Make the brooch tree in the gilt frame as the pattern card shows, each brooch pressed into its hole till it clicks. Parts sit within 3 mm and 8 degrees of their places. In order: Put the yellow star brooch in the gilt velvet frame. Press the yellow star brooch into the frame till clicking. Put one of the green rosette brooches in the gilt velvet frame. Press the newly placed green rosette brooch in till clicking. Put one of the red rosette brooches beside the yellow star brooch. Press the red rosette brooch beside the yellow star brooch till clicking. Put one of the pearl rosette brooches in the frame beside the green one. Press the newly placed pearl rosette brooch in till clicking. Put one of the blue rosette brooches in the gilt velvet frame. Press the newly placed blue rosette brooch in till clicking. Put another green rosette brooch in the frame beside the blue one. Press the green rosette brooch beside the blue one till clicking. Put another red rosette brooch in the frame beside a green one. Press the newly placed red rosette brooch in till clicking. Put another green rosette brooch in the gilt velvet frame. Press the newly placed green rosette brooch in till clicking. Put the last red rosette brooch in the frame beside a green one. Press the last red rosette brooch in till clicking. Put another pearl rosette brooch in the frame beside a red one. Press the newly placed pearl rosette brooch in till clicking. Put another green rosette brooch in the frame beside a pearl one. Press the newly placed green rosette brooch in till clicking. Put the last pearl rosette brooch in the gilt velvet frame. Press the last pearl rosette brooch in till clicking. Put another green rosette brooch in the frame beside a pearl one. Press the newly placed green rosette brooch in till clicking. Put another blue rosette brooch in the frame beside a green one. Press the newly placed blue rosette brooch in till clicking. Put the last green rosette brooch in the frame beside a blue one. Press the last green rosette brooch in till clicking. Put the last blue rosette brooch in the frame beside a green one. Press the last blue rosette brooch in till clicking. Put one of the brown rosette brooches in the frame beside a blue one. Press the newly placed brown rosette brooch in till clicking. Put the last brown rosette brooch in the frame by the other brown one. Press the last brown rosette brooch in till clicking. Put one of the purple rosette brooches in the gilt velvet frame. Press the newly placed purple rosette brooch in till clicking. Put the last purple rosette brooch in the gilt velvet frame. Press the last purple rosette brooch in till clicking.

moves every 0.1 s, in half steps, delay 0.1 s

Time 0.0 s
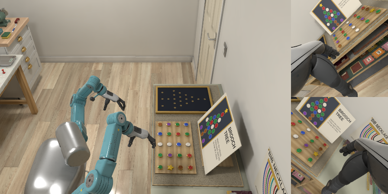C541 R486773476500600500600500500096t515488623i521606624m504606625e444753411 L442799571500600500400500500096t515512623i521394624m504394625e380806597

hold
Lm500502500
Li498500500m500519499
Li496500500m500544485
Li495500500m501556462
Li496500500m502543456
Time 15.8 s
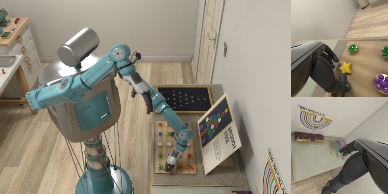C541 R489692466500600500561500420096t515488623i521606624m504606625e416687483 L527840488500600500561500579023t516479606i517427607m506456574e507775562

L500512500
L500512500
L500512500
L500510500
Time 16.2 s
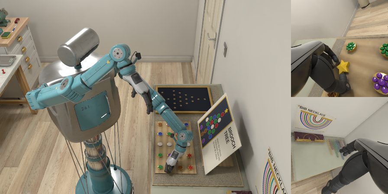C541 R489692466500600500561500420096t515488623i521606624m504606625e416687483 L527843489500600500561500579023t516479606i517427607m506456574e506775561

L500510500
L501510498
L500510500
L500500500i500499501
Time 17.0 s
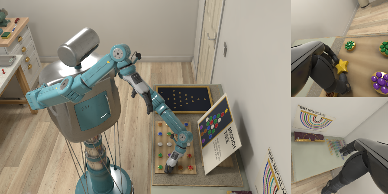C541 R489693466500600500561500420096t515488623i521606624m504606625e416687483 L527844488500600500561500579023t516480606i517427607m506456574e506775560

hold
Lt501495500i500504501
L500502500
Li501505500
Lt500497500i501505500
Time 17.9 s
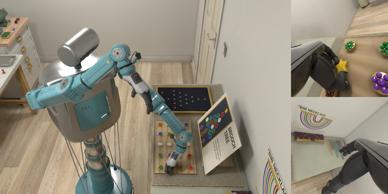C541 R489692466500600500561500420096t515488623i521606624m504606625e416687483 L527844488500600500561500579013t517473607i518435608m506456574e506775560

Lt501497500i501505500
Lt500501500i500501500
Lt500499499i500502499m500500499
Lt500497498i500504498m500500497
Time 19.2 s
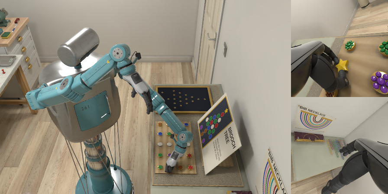C541 R489692466500600500561500420096t515488623i521606624m504606625e416687483 L527844489500600500561500579009t517471607i518437608m506456566e506775560

L500500500
L500492500m500499498
L500482500
L500472500
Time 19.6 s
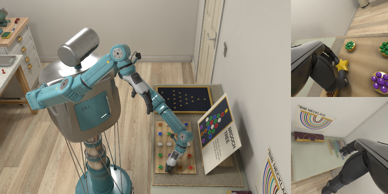C541 R489693465500600500561500420096t515488623i521606624m504606625e416687483 L527843489500600500561500579009t517470607i518437608m506456564e506775561

L500468500
L500468500
L498472510500496500500
L496480533500486500500
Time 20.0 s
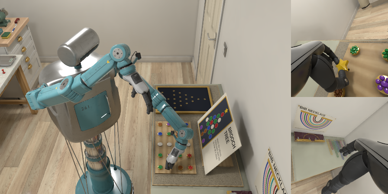C541 R489692466500600500561500420096t515488623i521606624m504606625e416687483 L527837489500600500561500579009t517470607i518437608m506455563e507775564

L495488560499476502500
L493494581499468502500
L495498592500462500500
L498498596500462500500
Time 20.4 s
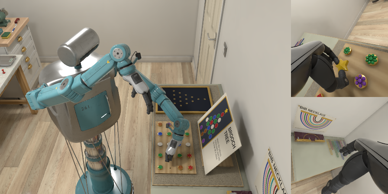C541 R489692466500600500561500420096t515488623i521606624m504606625e416687483 L526834503500600500544500590009t517470607i518437608m506455563e508779582

L503500595499462502500
L506500592499462502500
L510500593500462500500
L514500593500462500500
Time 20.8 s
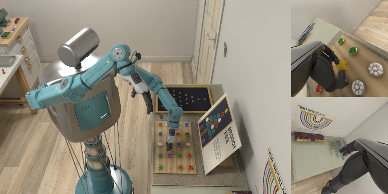C541 R489692466500600500561500420096t515488623i521606624m504606625e416687483 L527834523500600500516500599009t517470607i518437608m506455563e505778608

L519502592499462502500
L523502592500462500500
L525502593502462501500
L528502592502462501500e462474563
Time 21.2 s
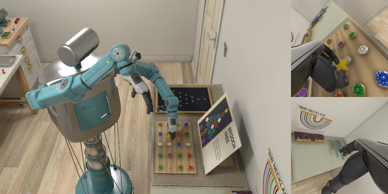C541 R489693466500600500561500420096t515488623i521606624m504606625e416687483 L531834543500600499487501599009t517470607i518437608m506455563e500770628

L531502588500462500500
L535502590502460501500
L540500588502460501500
L542502586503462499500
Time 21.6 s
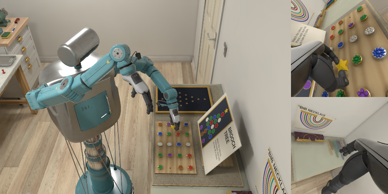C541 R489692466500600500561500420096t515488623i521606624m504606625e416687483 L538834563499600499459500591009t517470607i518437608m506455563e491765640

L543502584501462498500
L546502583500462500500
L548502582502462501500
L551502581502462501500
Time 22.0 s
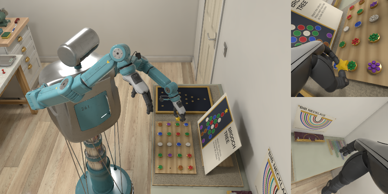C541 R489692466500600500561500420096t515488623i521606624m504606625e416687483 L548834581500600499435500576009t517470607i518437608m506455563e483765646

L552500579503460499500
L554500578501460498500
L557500577501462498500
L560500574500462500500
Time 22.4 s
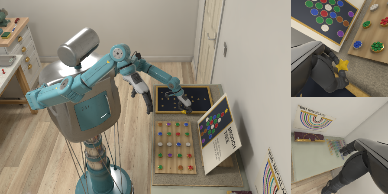C541 R489692466500600500561500420096t515488623i521606624m504606625e416687483 L559834598500600499416500554009t517470607i518437608m506455563e479766647

L561500572502462501500
L563500573503460499500
L563500571501460498500
L564500569500462500500
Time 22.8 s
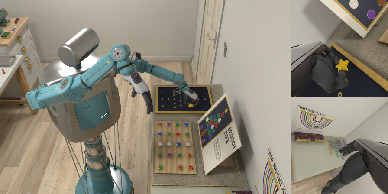C541 R489692466500600500561500420096t515488623i521606624m504606625e416687483 L574834616500600499403500523009t517470607i518437608m506455563e484768643

L566500569502462501500
L567500568503462499500
L567500566503462499500
L569502562503462499500
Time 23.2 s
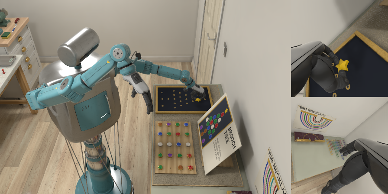C541 R489692466500600500561500420096t515488623i521606624m504606625e416687483 L586835629499600499400499498009t517470607i518437608m506455563e491768638

L561504553503466499500
L547504541501474498500
L529504526501484498500
L513502511503494499500
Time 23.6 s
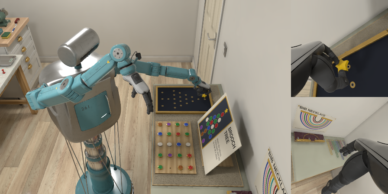C541 R490693466500600500561500420096t515488623i521606624m504606625e416687483 L598835640500600499403499476009t517470607i518437608m506455563e504766628

hold
hold
L505510493
L506522489500504500500
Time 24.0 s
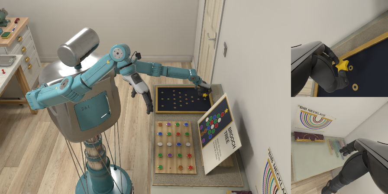C541 R489692466500600500561500420096t515488623i521606624m504606625e416687483 L598836640500600500403500475009t517470607i518437608m506455563e507765626

L505524491
L501522496
L500518500t499496498i501507497
L500514500
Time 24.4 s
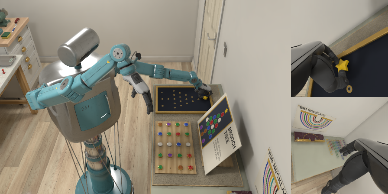C541 R489693466500600500561500420096t515488623i521606624m504606625e416687483 L599841639500600500403500476009t517470607i518437608m506455563e510765620

L500508500
hold
hold
hold
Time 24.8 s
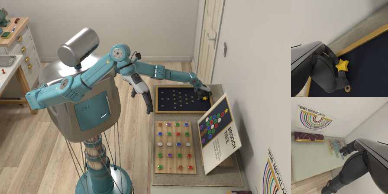C541 R489693466500600500561500420096t515488623i521606624m504606625e416687483 L599842639500600500403500477009t517470607i518437608m506455563e512765617

Lt500497498i501505497
Lt500499499i500502499
Lt500501500i500499500
Lt500502500
Lt500503500i500498500
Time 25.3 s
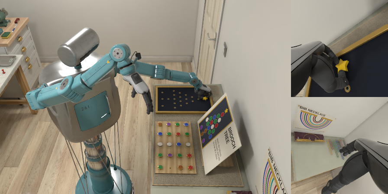C541 R489692466500600500561500420096t515488623i521606624m504606625e416687483 L599842639500600500403500476010t517471607i518436608m506455563e512765617

Lt500503501i500497500
Lt499506501i499494500m500500502
Lt500507500i499492500m500501505
Lt500505499m500502507
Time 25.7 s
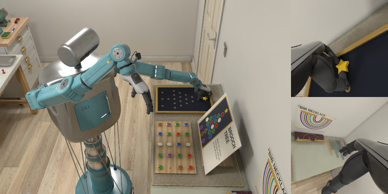C541 R489692466500600500561500420096t515488623i521606624m504606625e416687483 L599842639500600500403500476017t516476608i517432608m506455564e512765617

Lm500501507
Lm500500506
hold
L500498500
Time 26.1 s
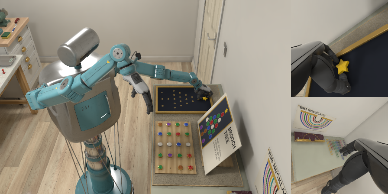C541 R489692466500600500561500420096t515488623i521606624m504606625e416687483 L599842639500600500403500476023t516479607i517427608m506457572e512765618

L500492500m500500501
L500486500m500500501
L500482500
L500482500
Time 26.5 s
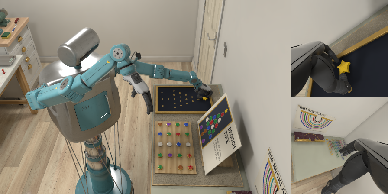C541 R489692466500600500561500420096t515488623i521606624m504606625e416687483 L599840639500600500403500476023t517479606i517427608m506457574e511765620

L500488500
hold
hold
hold
L486500493
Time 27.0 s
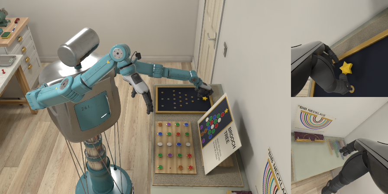C541 R489693466500600500561500420096t515488623i521606624m504606625e416687483 L599838639500600500403500476023t517479606i517427608m506457574e509765622

L471500485
L469504486
L480506490
L491516495
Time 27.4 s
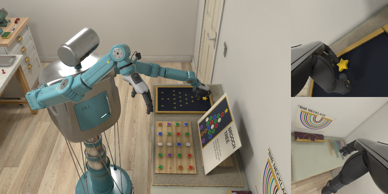C541 R489692466500600500561500420096t515488623i521606624m504606625e416687483 L595838637500600500403500476023t516479606i517427608m506457574e502768629

L498524499
L500526500
L496528500
L494526500i499497503
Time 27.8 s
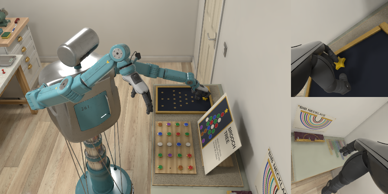C541 R489692465500600500561500420096t515488623i521606624m504606625e416687483 L594840636501600500403501476022t516479606i517429605m506457574e502769627

Li499496504
Li499495505
hold
L494518500i498494506
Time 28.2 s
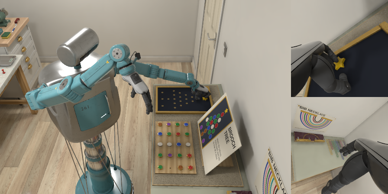C541 R489692465500600500561500420096t515488623i521606624m504606625e416687483 L595841636502600500403502476022t516479606i517430604m506457574e502769627

L494500500i498493506
L490482498i498493506
L477472487501506503500i499494504
L462468471499514502500i500499500
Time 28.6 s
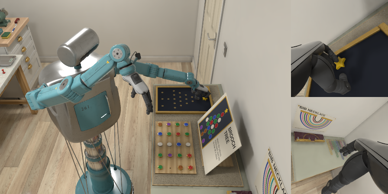C541 R489693465500600500561500420096t515488623i521606624m504606625e416687483 L594839636501600500403501476024t516479606i516425610m506457574e501769629

L441476452499522502500i501503498e445494550
L428486437499526502500i501504497e438500545
L424496429499526502500e440506535
L427500426500526500500e446508525
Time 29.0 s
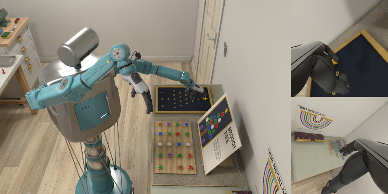C541 R489692466500600500561500420096t515488623i521606624m504606625e416687482 L582834626500600500400500490024t516480606i516425609m506457574e489768640

L431500423500526500500
L432502419499526502500
L438502415499526502500
L444502411499526502500
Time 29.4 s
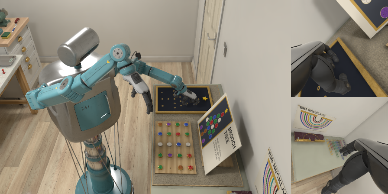C541 R489692466500600500561500420096t515488623i521606624m504606625e416687482 L567834610501600501400501509023t516480606i517426608m506457574e479771643

L453500408497528501500
L460500406497526501500
L469500401499526502500
L478500398500526500500
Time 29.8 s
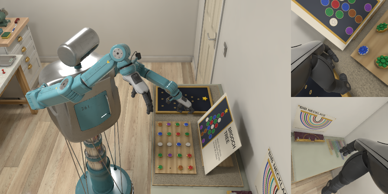C541 R489692466500600500561500420096t515488623i521606624m504606625e416687482 L556834590500600500404500529023t516480606i517426608m506457574e477773642

L489500398500526500500
L500502397499526502500
L509508401499526502500
L517514408498524499500
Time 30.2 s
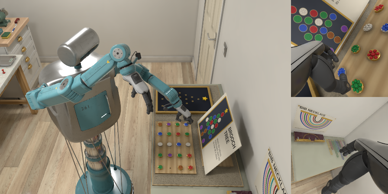C541 R489692466500600500561500420096t515488623i521606624m504606625e416687482 L554834568500600501412500547023t516480606i517426608m506457574e486777634

L517520432498520499500
L514524458498514499500
L507518481498508499500
hold
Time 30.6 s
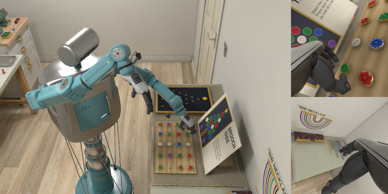C541 R489693465500600500561500420096t515488623i521606624m504606625e416687482 L557838553500600501419500559023t516480606i517426608m506457574e494779624

hold
hold
L499516502t500497500i500505500
L499532502
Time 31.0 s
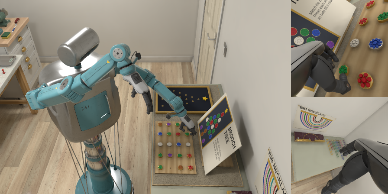C541 R489692466500600500561500420096t515488623i521606624m504606625e416687482 L557840552500600500420500560023t516480606i517427608m506457574e494779624

L499528502i500505500
L499514502t501497500i501505500
L500506500t501497500i501505500
Li501505500
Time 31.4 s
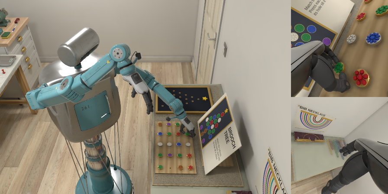C541 R489692466500600500561500420096t515488623i521606624m504606625e416687482 L557844552501600500420501560016t517476607i517433608m506457574e493781622

Lt500501500i500501500
Lt500499499i500502499m500500499
Lt500496498i501504498m500500497
Lt500495498i501505498
L497500501t500495498i501506498m500500497
L498494499t500495499m500500497
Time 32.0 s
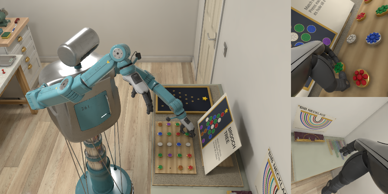C541 R489692466500600500561500420096t515488623i521606624m504606625e416687482 L557844552501600500420501560014t517474606i518434607m506456572e493781622

L500486500m500500497
L500476500m500500497
L500468500
L500466500m500500497
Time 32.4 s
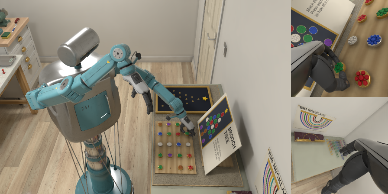C541 R489692466500600500561500420096t515488623i521606624m504606625e416687482 L557842552500600500420500560014t517474607i518434608m506456568e493780623

L500468504
L500476530501494503500
L499484559502488501500m500500497
L500492585500484500500
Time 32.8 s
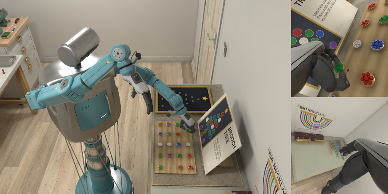C541 R489693465500600500561500420096t515488623i521606624m504606625e416687482 L557835555500600500419500559014t517474607i518434608m506456566e494777627

L503496601500482500500
L507498607500480500500m500499499
L509500606500480500500
L513502607500480500500
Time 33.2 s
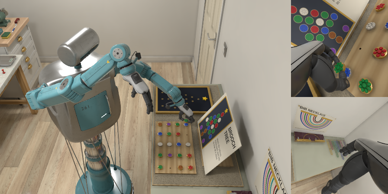C541 R489692466500600500561500420096t515488623i521606624m504606625e416687482 L558834578500600500411500546014t517474607i518434608m506456563e484771641

L518502607500480500500
L520500606502480501500e481474529
L523500605502480501500e486474525
L527500604500480500500e493478519
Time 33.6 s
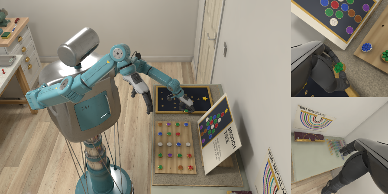C541 R489693466500600500561500420096t515488623i521606624m504606625e416687482 L561834599500600500406500534014t517474607i518434608m506455563e480767646

L532500604501480498500e497480514
L534500602503480499500
L537500601502480501500
L540502598500480500500
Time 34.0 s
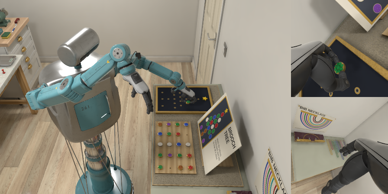C541 R489692466500600500561500421096t515488623i521606624m504606625e416687483 L567834621500600500402500520014t517474607i518434608m506455563e479762649

L540502594501480498500
L534504575501484498500
L525506552502488501500
L514506526502494501500
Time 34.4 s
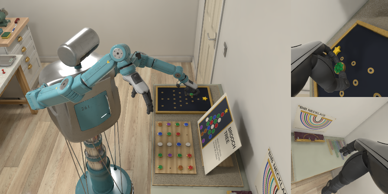C541 R489692466500600500561500420096t515488623i521606624m504606625e416687482 L575834641500600499400500506014t517474607i518434608m506455563e485760648

L504502508
hold
hold
L500514500
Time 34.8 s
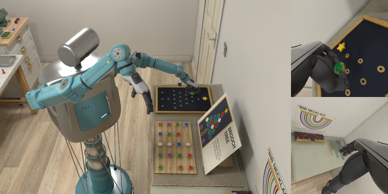C541 R489693466500600500561500420096t515488623i521606624m504606625e416687483 L577835644500600500400500504014t517474607i518434608m506455563e486760647

L501528498
L501528498
L500522500
L500518500
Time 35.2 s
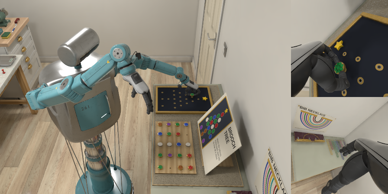C541 R489693466500600500561500420096t515488623i521606624m504606625e416687483 L577839644500600500400500504014t517474607i518434608m506455563e487762645

L501514498
hold
hold
L498500499
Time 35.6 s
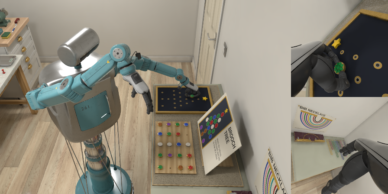C541 R489692466500600500561500420096t515488623i521606624m504606625e416687483 L577842644500600500400500504014t517474607i518434608m506455563e488764644

hold
Lt500497498i500505498
Lt500499499i500502499
Lt500501500i500499500
Lt500502500i500499500
